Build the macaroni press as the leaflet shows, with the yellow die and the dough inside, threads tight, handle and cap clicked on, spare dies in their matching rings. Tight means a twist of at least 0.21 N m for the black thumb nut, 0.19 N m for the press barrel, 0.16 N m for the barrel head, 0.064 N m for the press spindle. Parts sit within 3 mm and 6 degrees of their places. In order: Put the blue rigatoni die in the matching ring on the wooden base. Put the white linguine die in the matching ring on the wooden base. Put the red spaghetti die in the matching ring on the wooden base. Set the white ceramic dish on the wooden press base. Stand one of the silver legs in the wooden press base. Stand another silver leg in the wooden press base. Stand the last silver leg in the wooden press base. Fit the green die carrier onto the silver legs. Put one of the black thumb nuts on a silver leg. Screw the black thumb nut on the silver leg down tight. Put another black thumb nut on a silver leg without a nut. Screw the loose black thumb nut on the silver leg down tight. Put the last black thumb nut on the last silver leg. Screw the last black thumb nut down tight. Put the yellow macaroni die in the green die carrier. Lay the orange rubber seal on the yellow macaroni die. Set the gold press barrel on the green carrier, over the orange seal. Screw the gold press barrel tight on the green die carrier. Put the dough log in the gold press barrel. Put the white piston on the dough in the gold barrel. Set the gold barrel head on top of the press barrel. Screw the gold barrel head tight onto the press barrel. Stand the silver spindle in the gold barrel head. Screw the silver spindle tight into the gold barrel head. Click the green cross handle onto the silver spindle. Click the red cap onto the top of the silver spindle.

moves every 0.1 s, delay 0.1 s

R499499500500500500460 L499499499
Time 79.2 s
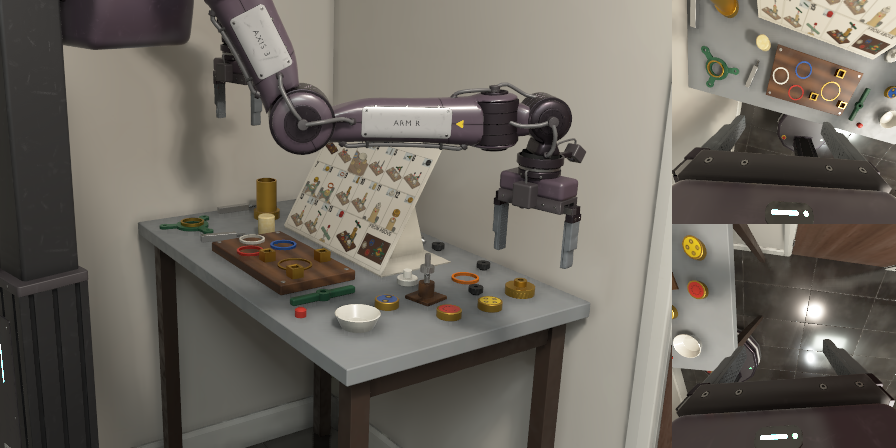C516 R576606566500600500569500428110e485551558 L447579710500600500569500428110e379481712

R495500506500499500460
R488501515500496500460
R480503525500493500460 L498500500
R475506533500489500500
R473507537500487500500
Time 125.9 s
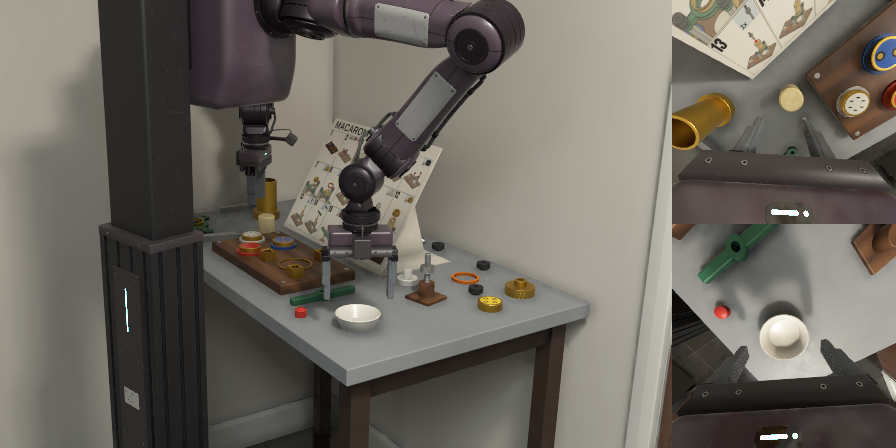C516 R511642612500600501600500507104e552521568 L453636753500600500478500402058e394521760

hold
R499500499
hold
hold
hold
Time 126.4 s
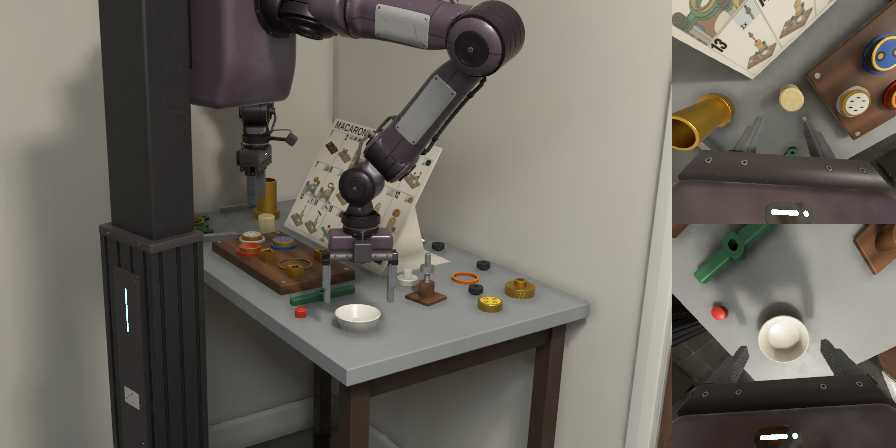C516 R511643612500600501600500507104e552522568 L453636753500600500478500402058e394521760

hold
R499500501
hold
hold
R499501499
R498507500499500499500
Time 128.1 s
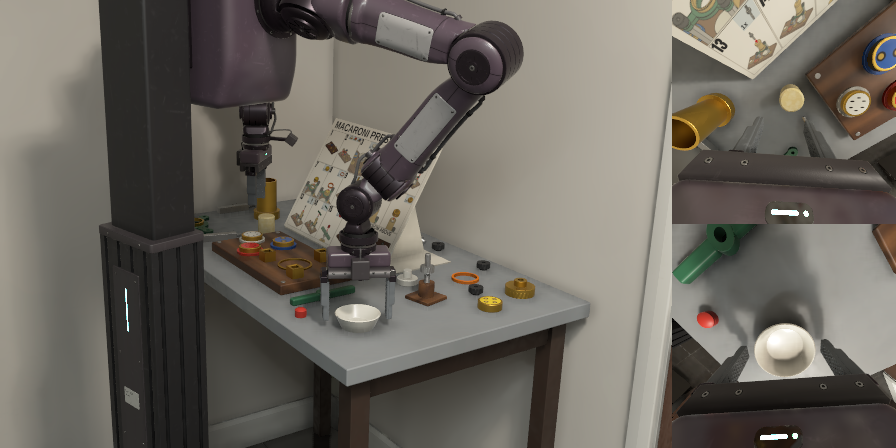C516 R511652613501600500600500507104e554530573 L453636753500600500478500402058e395521760

R499499499500500500496
hold
R499500499500500500496
hold
R499500499500500500496
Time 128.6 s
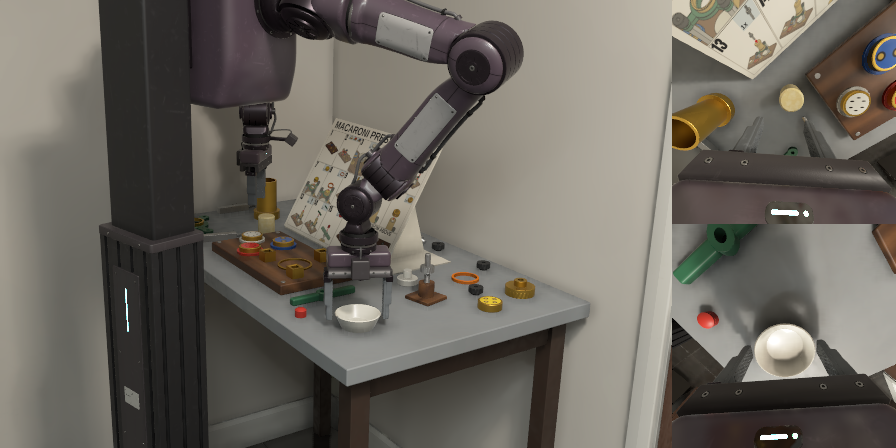C516 R510652613500600500600500507092e554530573 L453636753500600500478500402058e395521760

hold
R500499499500500500496
hold
R499500500500500500496
R499500500
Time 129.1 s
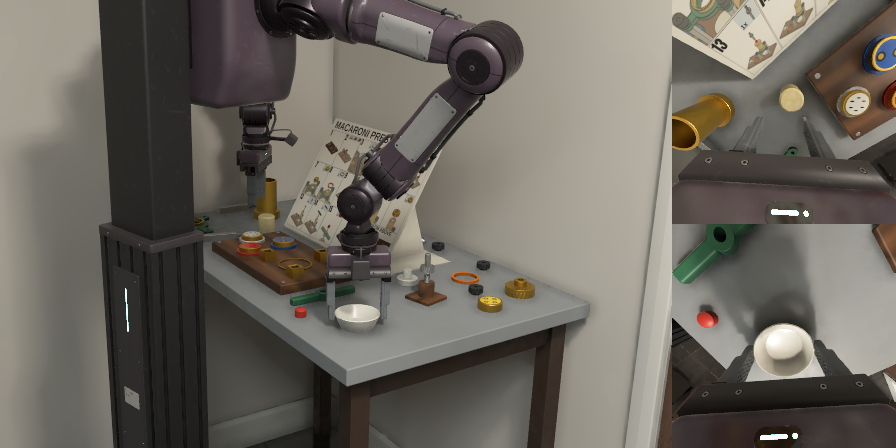C516 R511652613500600499600500507084e554530573 L453636753500600500478500402058e395521760

R499500500500500500496
hold
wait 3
R498487502e496495490
R496475506e493491484
R489470519500501500500e499500498
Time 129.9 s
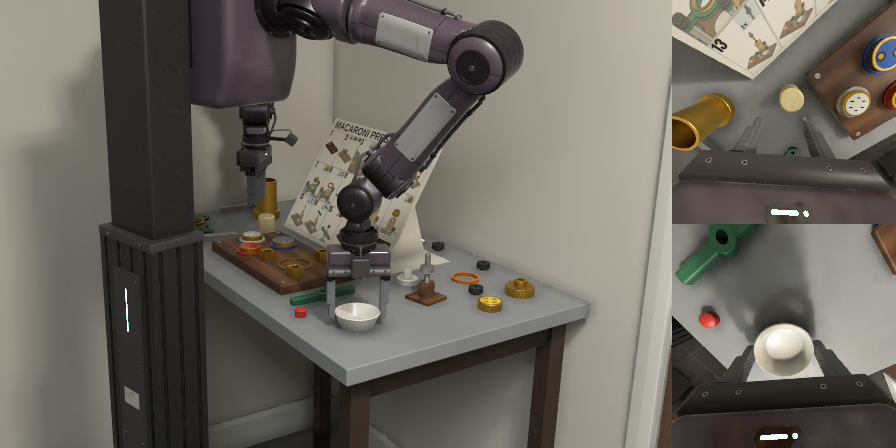C516 R510650614500600499600500507083e553529571 L453636753500600500478500402058e394521760

R483471533e510514522
R480476542
R480481546
R478486548500501500500e510535573
R477488548e504529581
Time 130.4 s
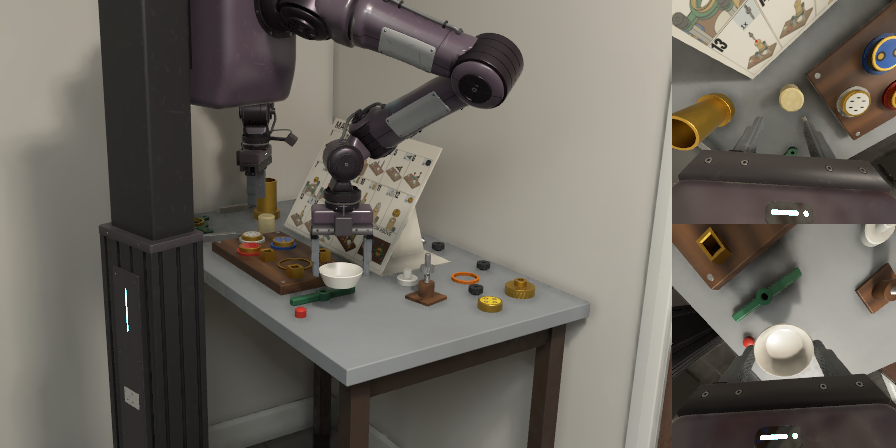C516 R502636631500600500600500507083e557538585 L453636753500600500478500402058e395521760

R476491548e498519584
R476493548e493505585
R476496548500501500500e489492582
R477499548e484483575
R477503547e478482566
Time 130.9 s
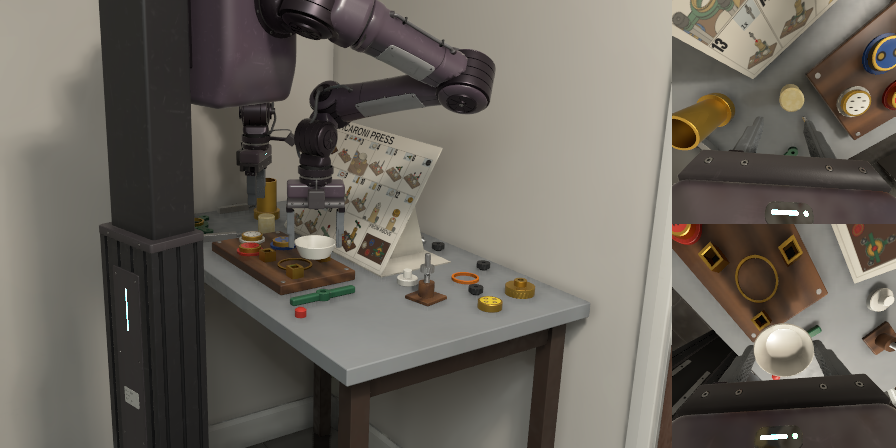C516 R489632658500600500600500505083e555545630 L453636753500600500478500402058e394521760

R478508544501500500500e476492549
R484515532e480504527
R490518518
R496515507
R500510501
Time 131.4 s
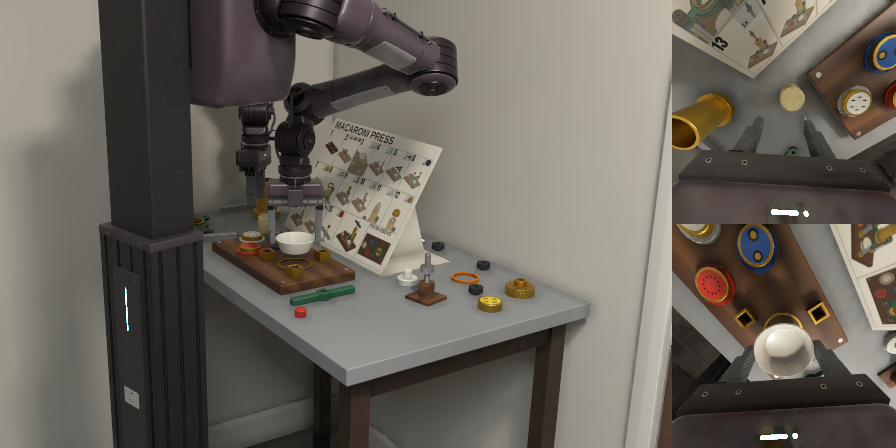C516 R479638678500600500600500505083e543543652 L453636754500600500478500402058e394521760

hold
hold
R499499499
hold
hold
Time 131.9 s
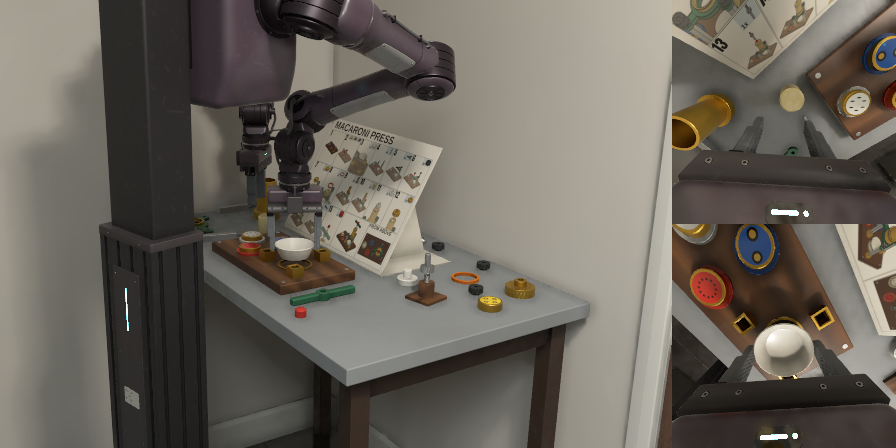C516 R479641679500600500600500505083e543544652 L453636753500600500478500402058e394521760

hold
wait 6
R501506500499501500500
R502512501498501500500
R501511500498500500500
R500508499
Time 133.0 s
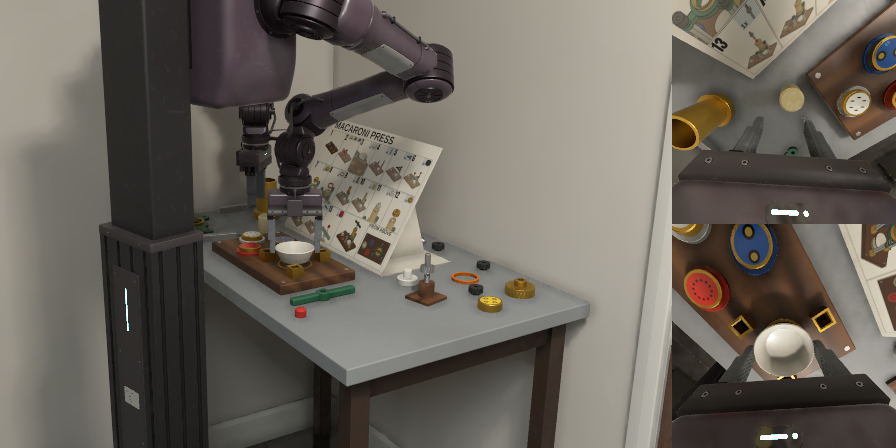C516 R480643679500600499600500504083e542545652 L453636753500600500478500402058e394521760

R500506499
R500504499
hold
R500501499
hold
hold
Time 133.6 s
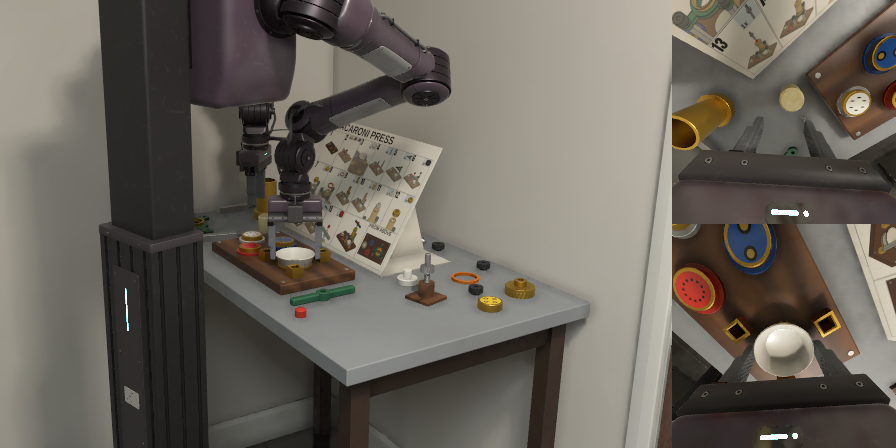C516 R480646680501600498600500504083e541547652 L453636753500600500478500402058e394521760

R500501499500500500512
hold
hold
hold
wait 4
R501486498 L493496493499496503480
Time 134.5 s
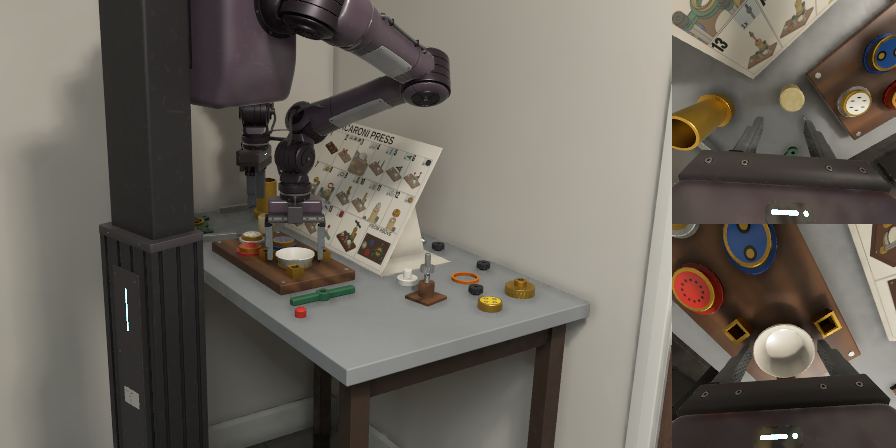C516 R480647680500600498600500504095e541547652 L453636753500600500478500402058e394521760

R503473496501501500500 L486493488498491507500
R513470486501504500500e518482490 L481493484498487512500
R523474475500506500500 L478494481497483516500
R532483467500508500500 L478497480498482519500
R536492463501510500500 L479501482499482520500
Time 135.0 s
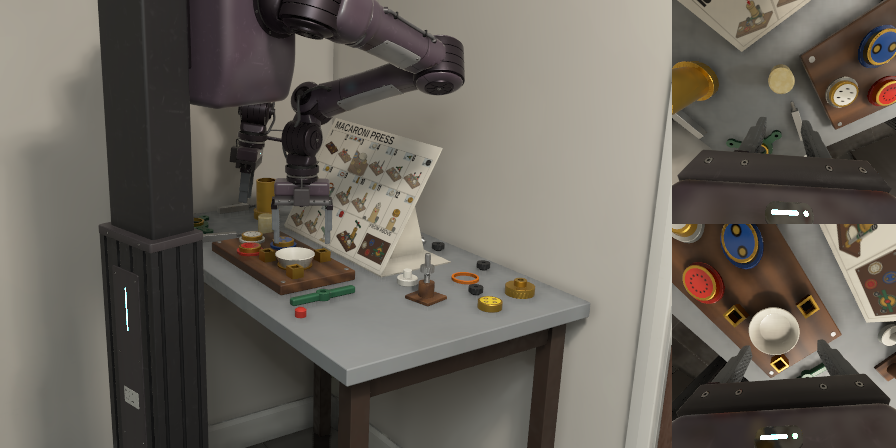C516 R485635674500600499600500499095e548540647 L445633747484599494497494400042e398521761

R537498462501511500500 L481508484500482519500
R536501463501511500500e522485444 L484514487501483518500e533516497
R535504463500511500500e516483441 L488517491501488514500e531516497
R535505464500510500500e510484438 L494516495501492509500e527510497
R529505468500507500500e504486446 L497512498500496505500e520505498
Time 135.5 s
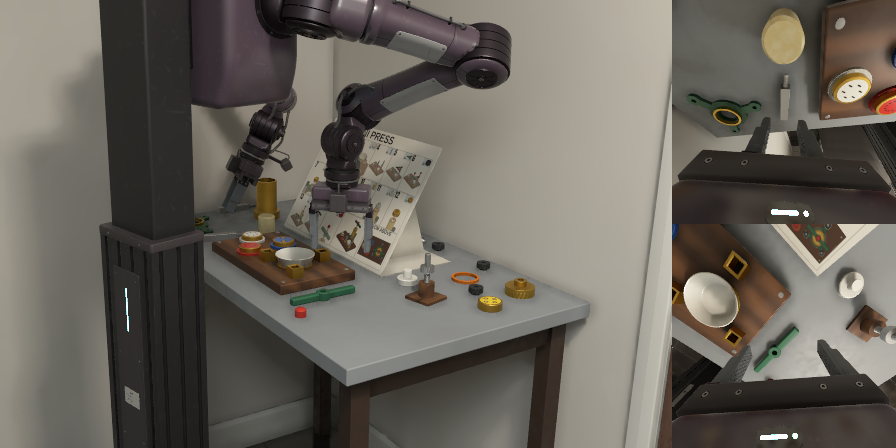C516 R505634655500600500598500479095e562533617 L436639740456589485529498404038e413529760

R522504476501504500500e500489459 L500507500e512502498
R512502487 L499504500e506501499
hold
R500500500
hold
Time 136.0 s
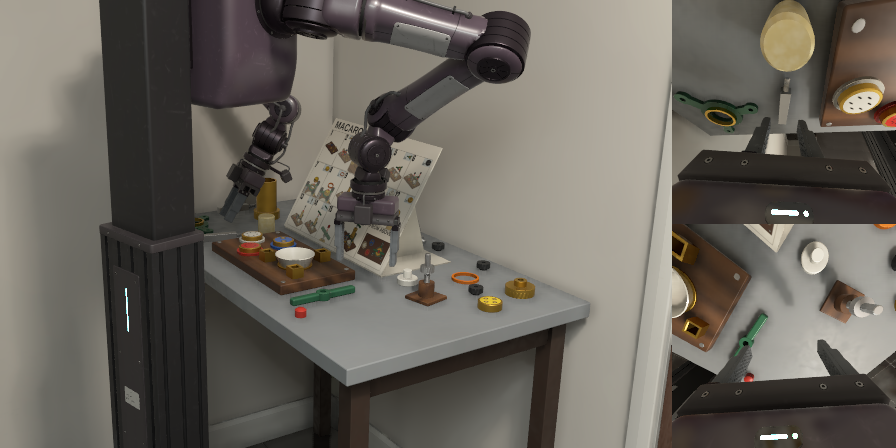C516 R515636644500600501596501472095e563528598 L436643740452586483533500406038e418530759

hold
L500499499
hold
hold
L500499499
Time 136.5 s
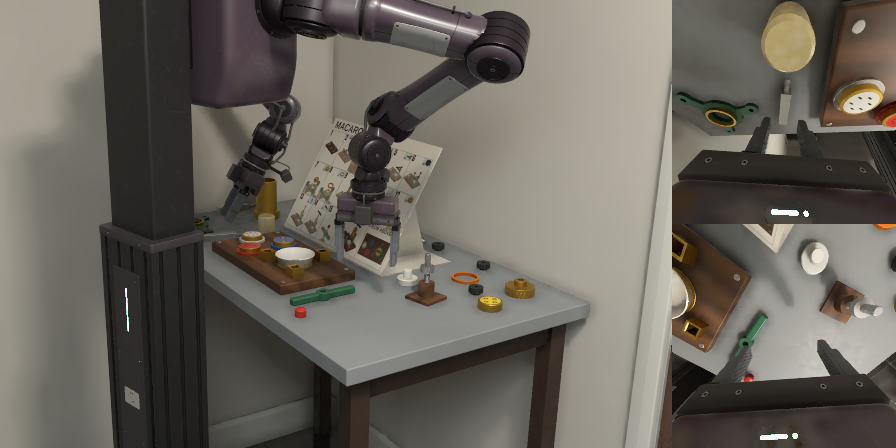C516 R515636644500600501596500472095e563528598 L436643740453586483533500406038e418530759

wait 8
L498500499
hold
hold
hold
hold
hold
hold
L500509501
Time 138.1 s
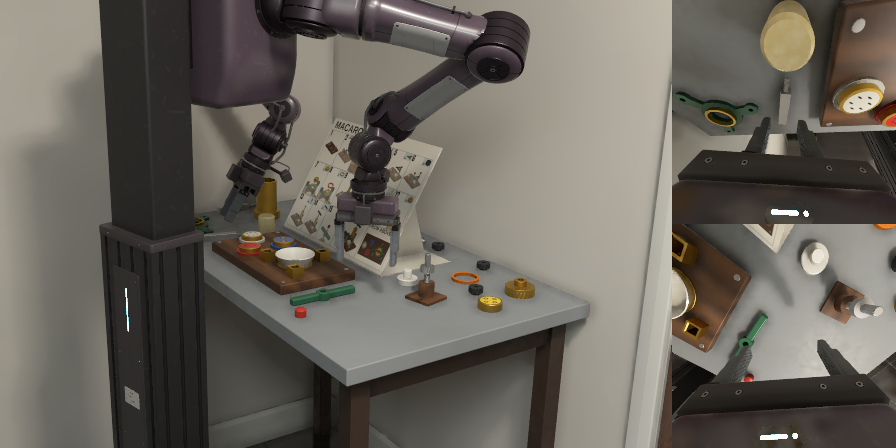C516 R516636644500600501596500472095e563528598 L436643740453586483533500406038e418530759

L501519501501500500500
L501522500
L500520500
L499515500
L499509499500500499500
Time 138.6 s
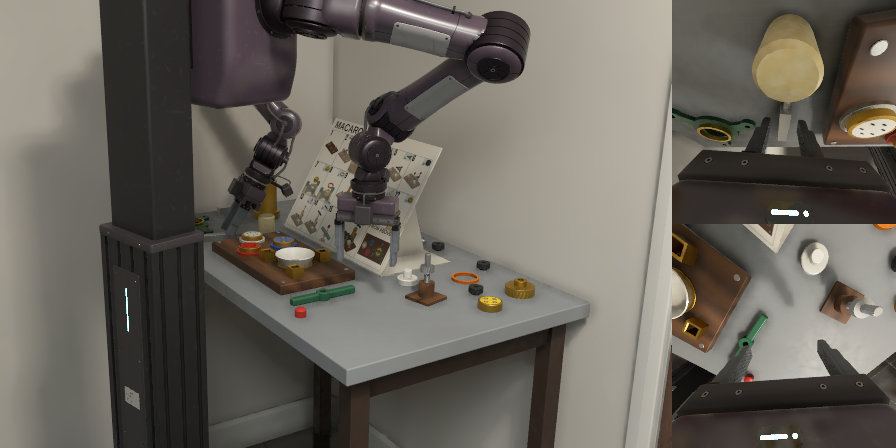C516 R516636644500600501596500472095e563528598 L436652740452586484533500406038e422536757

L499504499
hold
hold
L500499500500500500462
hold
hold
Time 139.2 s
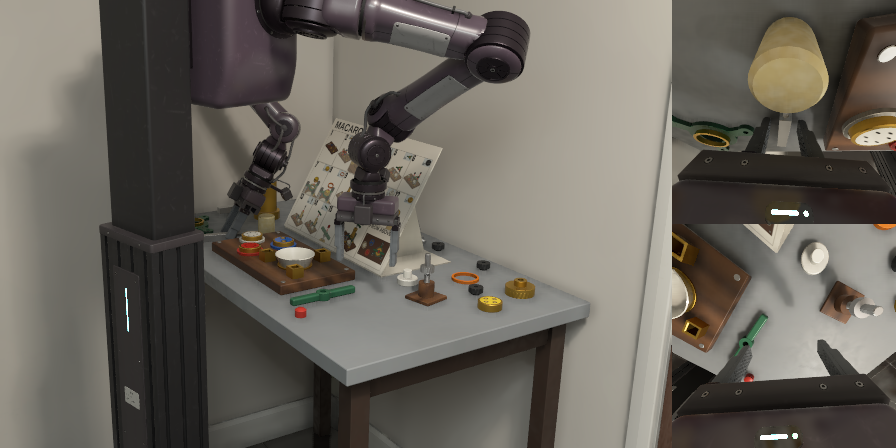C516 R516636644500600501596500472095e563528598 L436654740453587484533500406038e422537757

hold
hold
hold
hold
hold
L500488498499501498500
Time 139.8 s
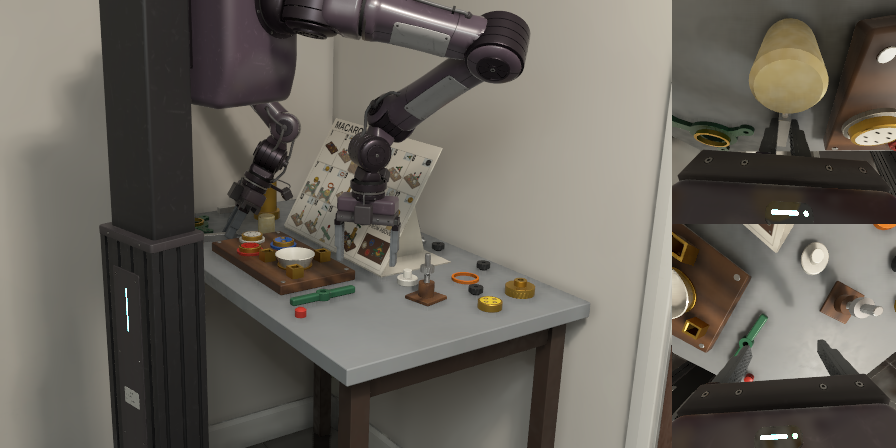C516 R516636644500600501596500472095e563528598 L436654740453587484533500406015e422537757

L502475497497502496500
L507467493493505493500e483477509
L512464487489509489500e481476508
L517467482487510486500e478480506
L520472479486511485500e481485504
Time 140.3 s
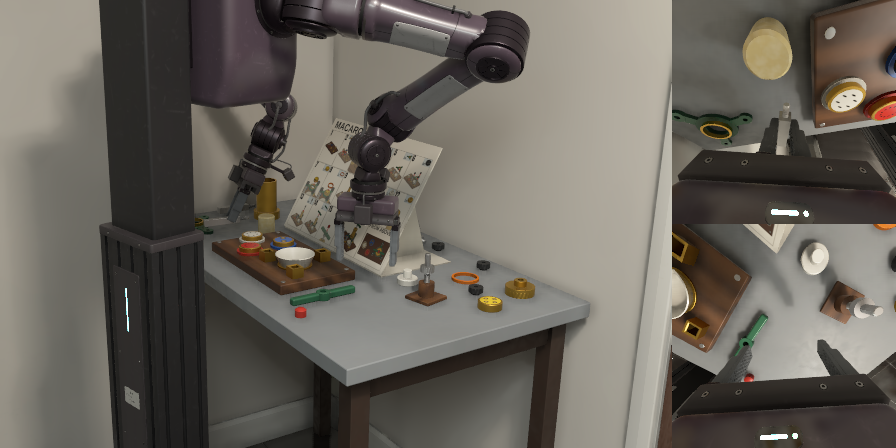C516 R515636644500600501596500472095e563528598 L440641737461590479524487404015e414528760

L522476478486512483500e482490502
L523479478487512482500e484491501
L524482478488512481500
L524484477488513480500
L524485477488513479500
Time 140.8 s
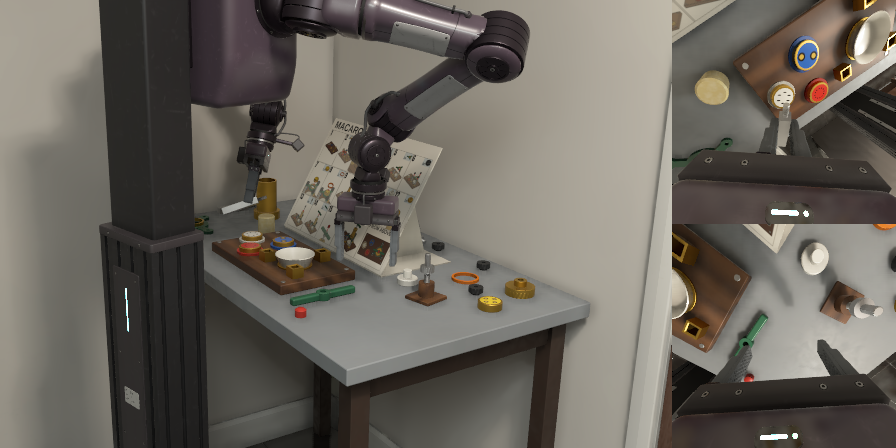C516 R516636644500600501596500472095e563528599 L452629726485591462494461408015e403522761

L524486477489512478500
L524487476490512478500
L524488476491512477500
L524489476492511477500
L525490476493510477500e497504499
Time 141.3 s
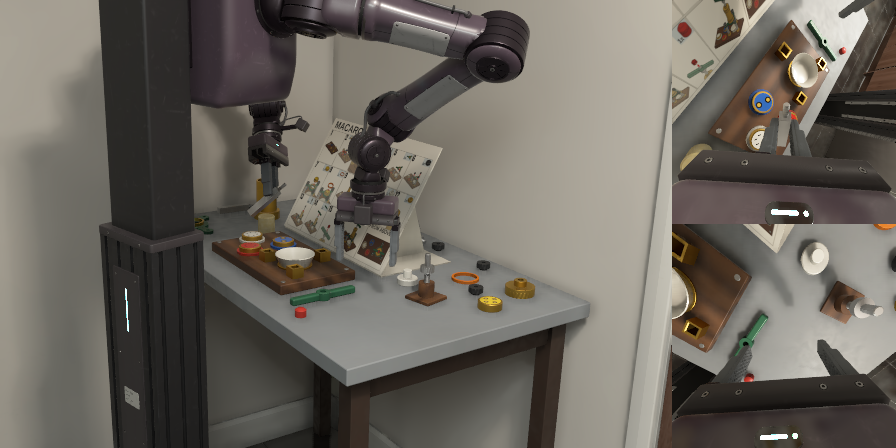C516 R515636644500600501596500472095e563528599 L466622713511583445455455423015e396523760

L526491476494510477500e500506499
L526491475495509476500e503509499
L527493474495508476500
L528496473496508477500
L529500472497507478500
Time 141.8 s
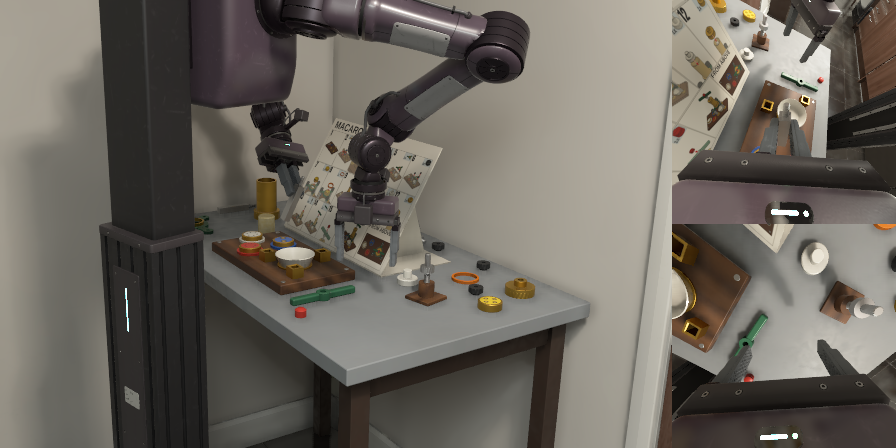C516 R516636644500600501596500472095e563528598 L481617700533566433425475438015e396527760

L528505473497505480500
L520512480498503485500
L512516487499502490500
L504514494500501495500
L500509498
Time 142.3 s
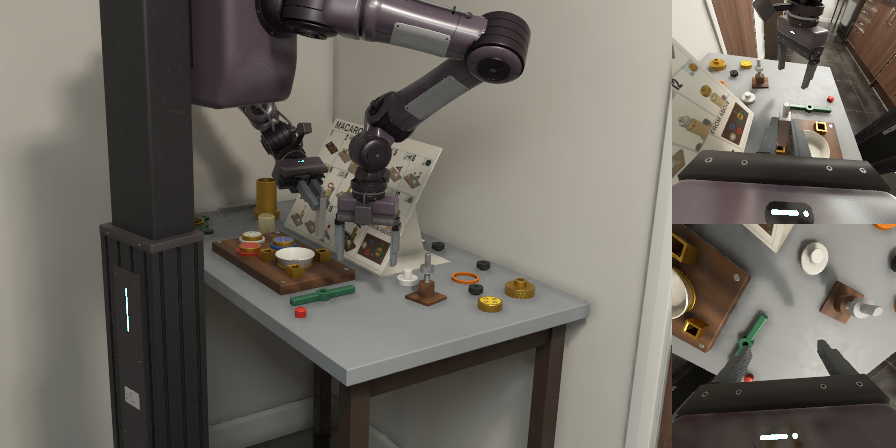C516 R516636644500600501596500472095e563528598 L494622688546551427416499447015e404538757

L499504500
hold
hold
hold
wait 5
L500506499500500499500
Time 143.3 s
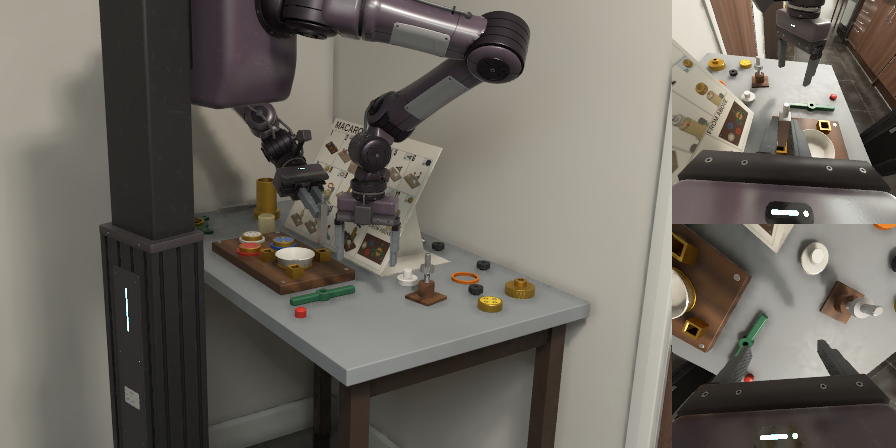C516 R516636644500600501596500472095e563528598 L494624688546550427415500447015e405539757

L500512499e507505498
L499511499e507505498
L500507500e504503499
L499506500e503503499
L499506500
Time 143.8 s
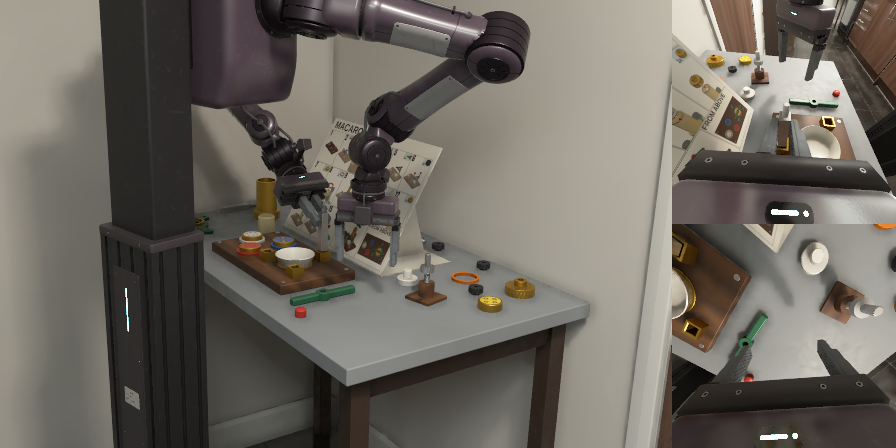C516 R516636644500600501596500472095e563528599 L494629688546550427415500447015e407542756

L499509499
L499514499500499500500
L500510499
L500506499
hold
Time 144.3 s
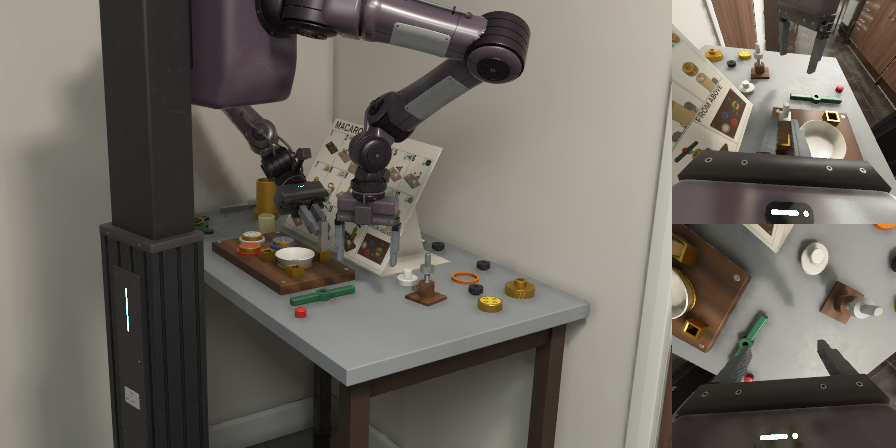C516 R516636644500600501596500472095e563528599 L494634688547550427416500446015e409544755

L499500499
hold
hold
L499500499500500500517
hold
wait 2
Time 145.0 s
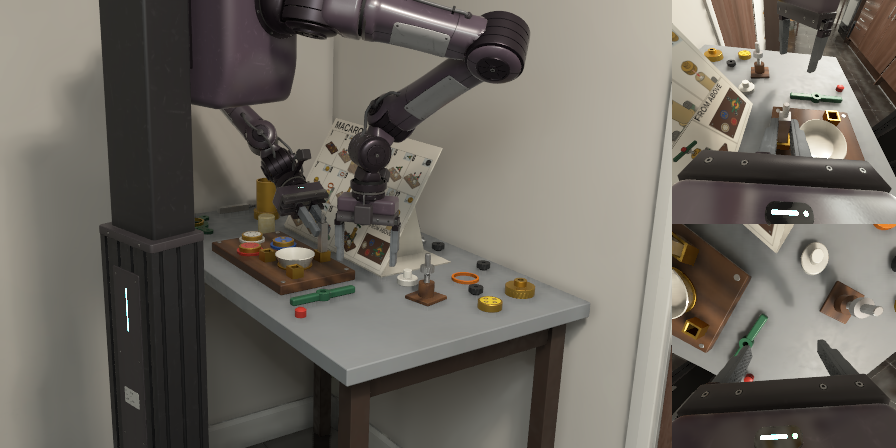C516 R516636644500600501596500472095e563528598 L494635688547550427416500446022e409545755

hold
hold
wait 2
L493494509500500500540
L487487520500499502540
L481482529501497506540
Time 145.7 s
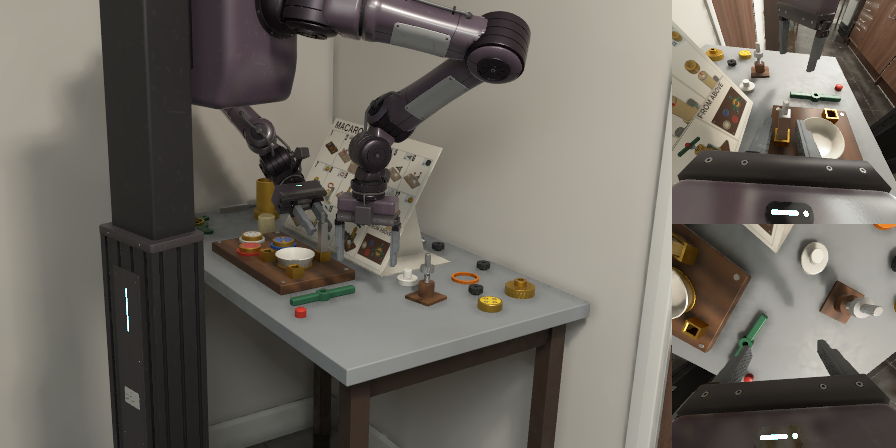C516 R516636644500600501596500472095e563528598 L492633691547550427416500446032e408544755

L478480534502496510540
L477481536502494512540e479471507
L478484536502492514540e478473504
L478487536502491515500e478478501
L478488536502491516500
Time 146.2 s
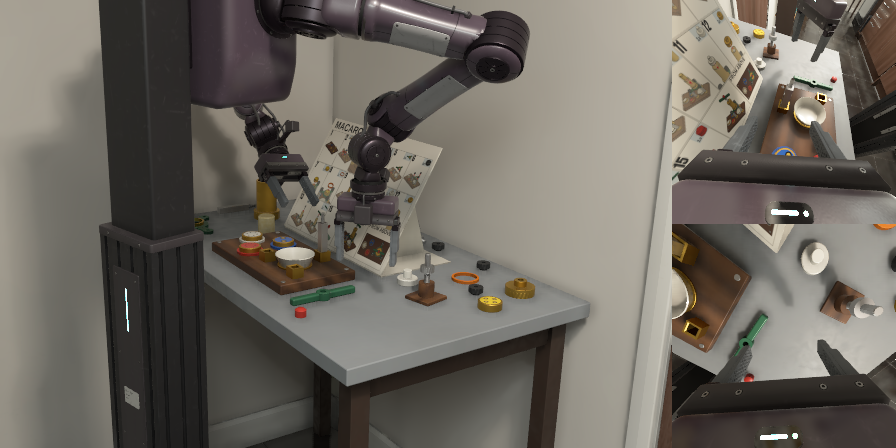C516 R516636644500600501596500472095e563528598 L480624710543562434425485436082e394530758

L478490535503490517500
L479492535504489517500
L479495535504488516500
L479496536504487516500
L479498536505486516500
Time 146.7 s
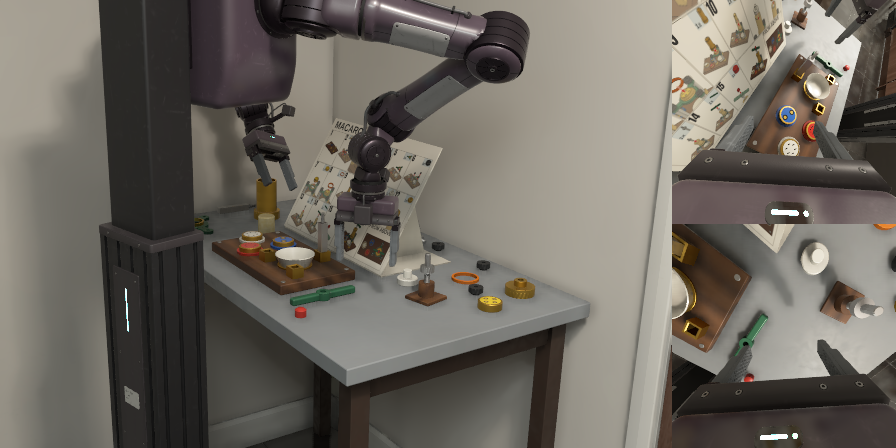C516 R515636644500600501596500472095e563528598 L468620730534578447447469421086e384521757

L480499536506485515500e496491500
L480501535506485515500
L480502536506485514500
L480504536507484513500
L480505536507484513500
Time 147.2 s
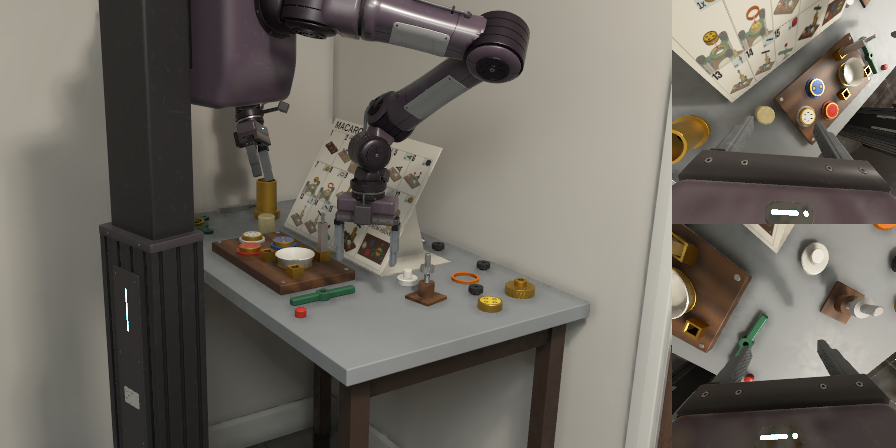C516 R515636644500600501596500472095e563528599 L457620750524590464482468407086e380517756

L480507536507484512500
L481509536507484511500
L481512536508484510500
L481513537508485510500e511499504
L481516537508485509500
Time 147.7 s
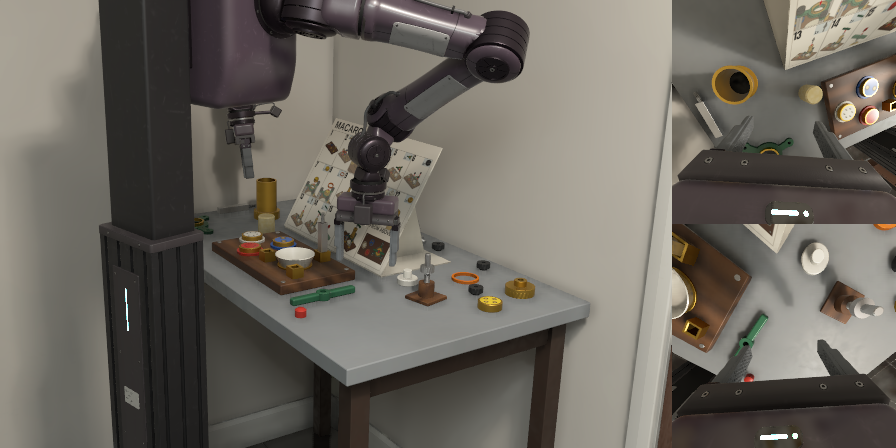C516 R515636644500600501596500472095e563528599 L447626770512598482517480403086e381517756

L482518537509486507500
L481522535508487506500
L483524533507488505500
L487524526506491504500
L492521516504494503500
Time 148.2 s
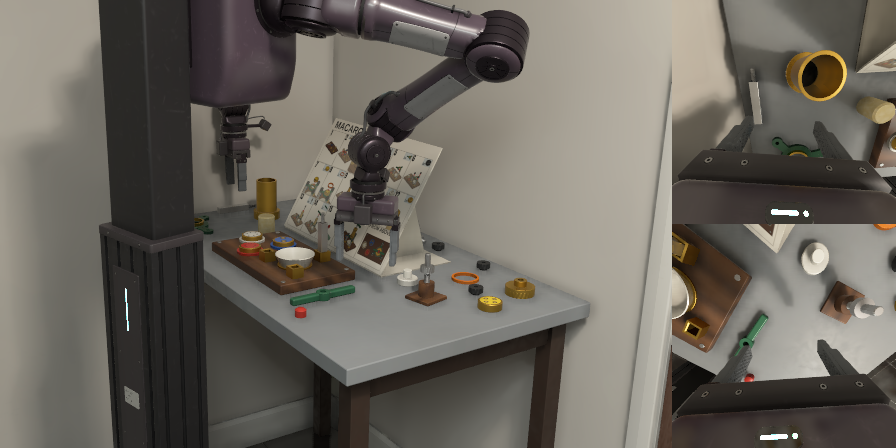C516 R515636644500600501596500472095e563528599 L437638790502600497542496409086e387520758

L497515507
L499509501502499500500
hold
hold
L500499499500500500500
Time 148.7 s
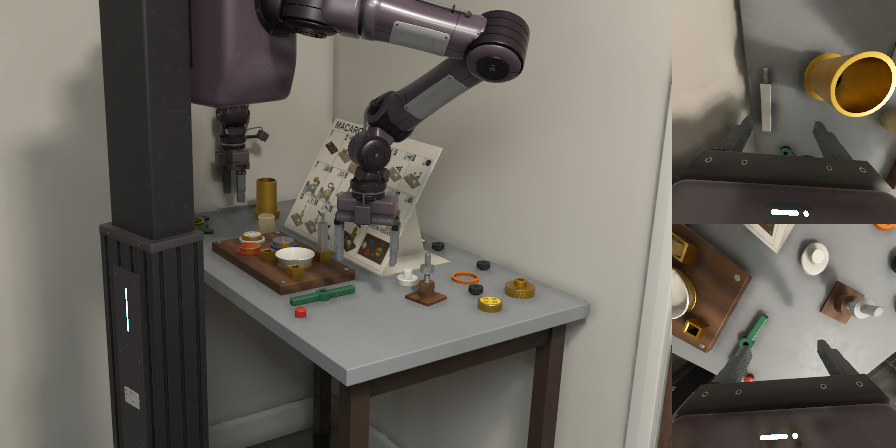C516 R515636644500600501596500472095e563528599 L435644793500600500546500411086e391524759

hold
hold
hold
hold
L500498499
hold
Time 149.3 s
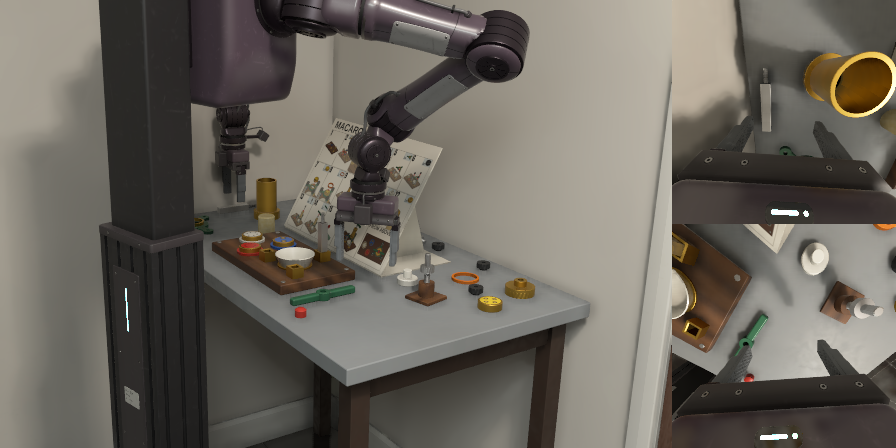C516 R515636644500600501596500472095e563528599 L435644793500600500546500411086e391524759

hold
L500499498
hold
hold
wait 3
L501508500
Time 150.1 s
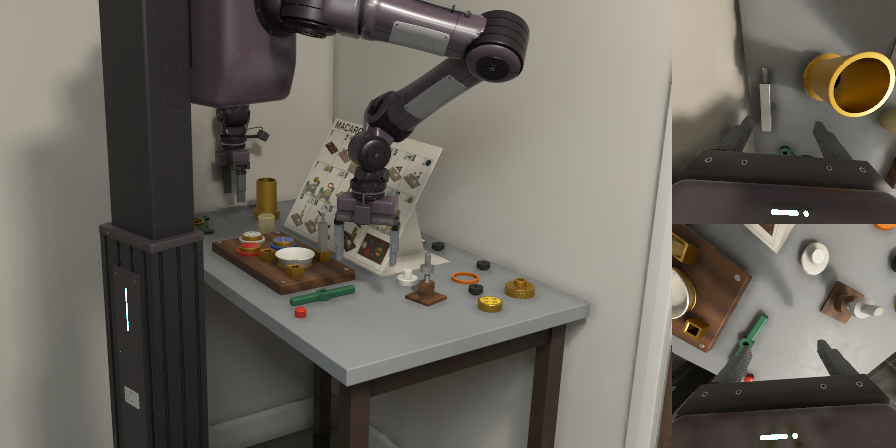C516 R515636644500600501596500472095e563528599 L436644793500600500546500411086e391524759

L501518501
L500522500e516511501
L500520500
L500514499
L500508498
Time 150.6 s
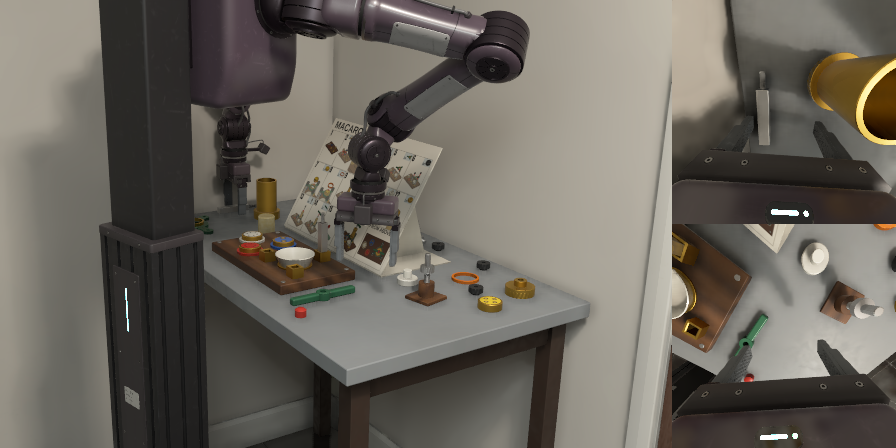C516 R515636644500600501596500472095e563528598 L436654793500600500546500411086e396529759

L500503499
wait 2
L500499499500500500460
L499499499500500500460
L499499499500500500460
hold
L500499499500500500460
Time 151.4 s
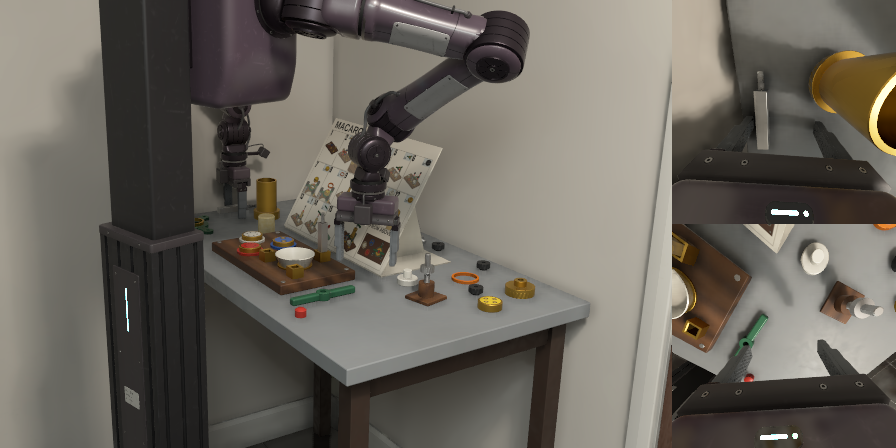C516 R515636644500600501596500472095e563528598 L436655793500600500546500411084e397530759

L500499498500500500460
L500498499500500500460
L500498499501500500460
L500499499501500500466
L500499499500500500500
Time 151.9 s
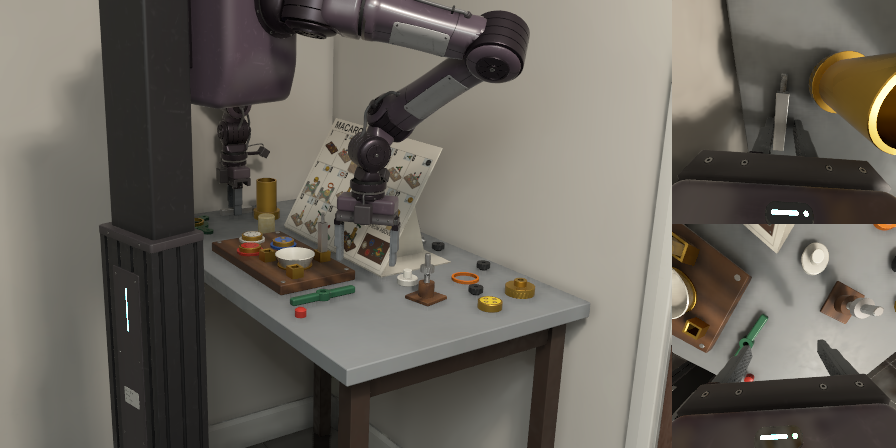C516 R515636644500600501596500472095e563528598 L436655793500600500546500411020e397530759

hold
hold
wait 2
L498487497500501500500
L495475494500502500500
L487472485500504500500
